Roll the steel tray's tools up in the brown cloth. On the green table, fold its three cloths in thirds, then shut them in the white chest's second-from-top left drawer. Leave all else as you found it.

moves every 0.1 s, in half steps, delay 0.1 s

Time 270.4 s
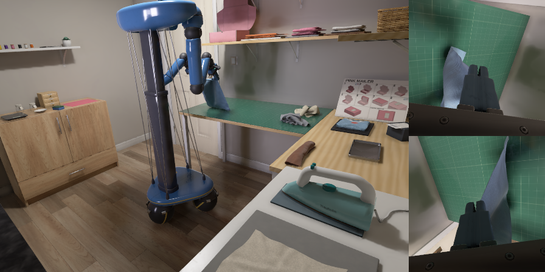C521 R528568771540579547449561440002e485572685 L481568812540579546551439560002e403572754

R533428538521500482500 L531430539521498482500
R530428538521500482500 L533428538521500482500
R530428538521500482500 L531428536523500483500
R531428536521500482500 L530428535523500483500
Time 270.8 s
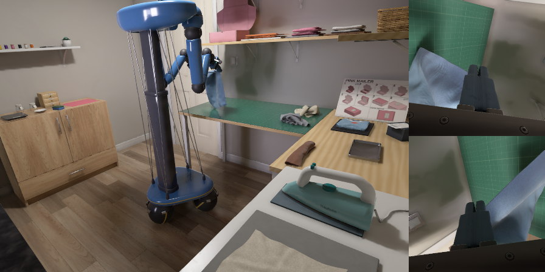C521 R534554779549566557457575449002e487572691 L487555819549567556543426551002e409572757

R531428536521500482500 L531428536521500482500
R531428536521500482500 L531428536521500482500
R531428536521500482500 L531428536521500482500
R529434533520500483500 L527432535520500483500
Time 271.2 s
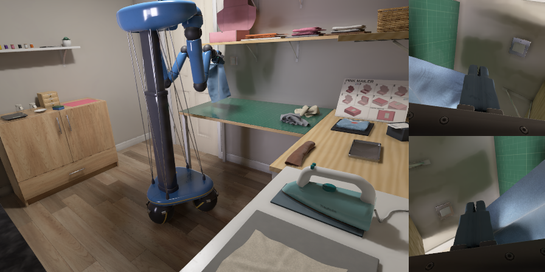C521 R541538787557549566468587462002e490571699 L494539827556550566533413538002e416571762

R517460520512500490500 L515458521512500490500
hold
R499496498
hold
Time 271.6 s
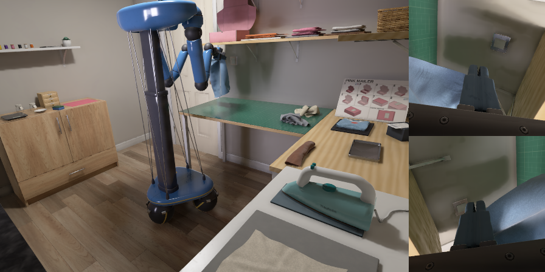C521 R545531791559541569474591469002e492570703 L497531831559541569527409531002e420570765

hold
hold
hold
L503502500
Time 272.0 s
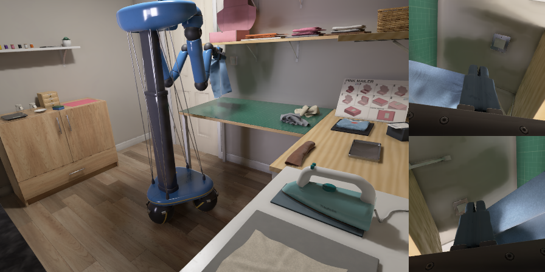C521 R544531791559541569474591469002e492570703 L497531831559541569527409531002e420570765

L502500499502500499500
hold
hold
hold
